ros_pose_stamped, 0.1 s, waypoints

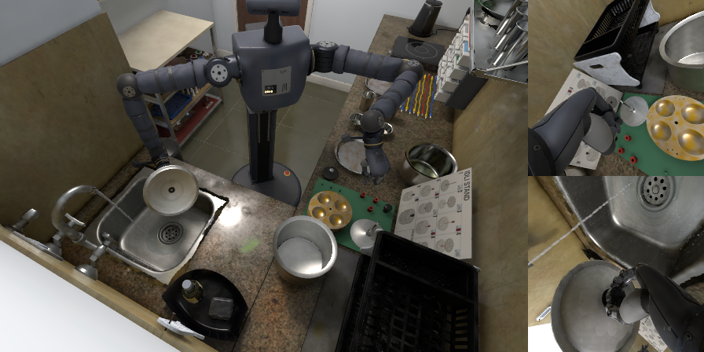R 344 -511 125, 82 28 49, 51 3 -86, 30, tips 15 27 124, 24 70 126, 6 74 125, -10 43 56, -22 42 51. L 585 208 244, 1 0 -100, -100 -9 0, 0, tips 21 -44 80, 17 -47 124, 6 -44 75, -10 -40 66, -22 -39 60. Base. Camera 1012 -303 1028, -56 16 -81, 26 96 1
right_pose: {position: {x: 0.3437, y: -0.5111, z: 0.1250}, orientation: {x: -0.427, y: 0.266, z: -0.549, w: 0.667}}
right_gripper: {position: 0.0304}
right_thumb: {thumb_x: 0.0151, thumb_y: 0.0270, thumb_z: 0.1241}
right_index: {index_x: 0.0245, index_y: 0.0705, index_z: 0.1256}
right_middle: {middle_x: 0.0061, middle_y: 0.0743, middle_z: 0.1253}
right_ring: {ring_x: -0.0101, ring_y: 0.0430, ring_z: 0.0559}
right_little: {little_x: -0.0217, little_y: 0.0415, little_z: 0.0512}
left_pose: {position: {x: 0.5850, y: 0.2084, z: 0.2444}, orientation: {x: -0.737, y: 0.676, z: -0.004, w: 0.000}}
left_gripper: {position: 0.0000}
left_thumb: {thumb_x: 0.0214, thumb_y: -0.0440, thumb_z: 0.0804}
left_index: {index_x: 0.0173, index_y: -0.0471, index_z: 0.1243}
left_middle: {middle_x: 0.0060, middle_y: -0.0435, middle_z: 0.0745}
left_ring: {ring_x: -0.0101, ring_y: -0.0400, ring_z: 0.0663}
left_little: {little_x: -0.0225, little_y: -0.0389, little_z: 0.0598}
base: {forward: 0.0000, left: 0.0000, turn_left: 0.000}

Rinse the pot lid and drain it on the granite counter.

right_pose: {position: {x: 0.3682, y: -0.4971, z: 0.1250}, orientation: {x: -0.389, y: 0.312, z: -0.593, w: 0.632}}
right_gripper: {position: 0.0164}
right_thumb: {thumb_x: 0.0180, thumb_y: 0.0550, thumb_z: 0.1141}
right_index: {index_x: 0.0219, index_y: 0.0545, index_z: 0.1212}
right_middle: {middle_x: 0.0059, middle_y: 0.0605, middle_z: 0.1212}
right_ring: {ring_x: -0.0102, ring_y: 0.0433, ring_z: 0.0557}
right_little: {little_x: -0.0209, little_y: 0.0404, little_z: 0.0524}
left_pose: {position: {x: 0.5850, y: 0.2093, z: 0.2434}, orientation: {x: -0.737, y: 0.676, z: -0.004, w: 0.000}}
left_thumb: {thumb_x: 0.0213, thumb_y: -0.0440, thumb_z: 0.0804}
left_index: {index_x: 0.0170, index_y: -0.0479, index_z: 0.1248}
left_middle: {middle_x: 0.0058, middle_y: -0.0440, middle_z: 0.0740}
left_ring: {ring_x: -0.0101, ring_y: -0.0400, ring_z: 0.0662}
left_little: {little_x: -0.0221, little_y: -0.0389, little_z: 0.0602}
base: {forward: -0.0001, left: 0.0000, turn_left: 0.000}
